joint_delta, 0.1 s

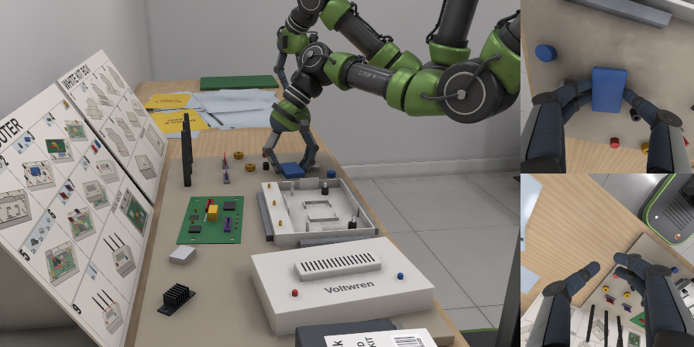R joints 26 1 129 -15 -92 -162, 425 -424 170, 0 0 -100, -64 77 0, 20, tips 0 -19 146, 12 17 147, -12 18 147. L joints -54 27 70 -34 -79 -116, 463 -215 34, -3 0 -100, 99 14 -3, 42, tips 0 30 145, 12 -29 147, -12 -29 147. Torso joints 595. Base. Camera 643 804 435, -10 -92 -38, -99 11 -1

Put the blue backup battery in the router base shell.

R500500500500500500501t500500500i500500500 L500500500500500500484t500491498i500507499m500507499 B500500500
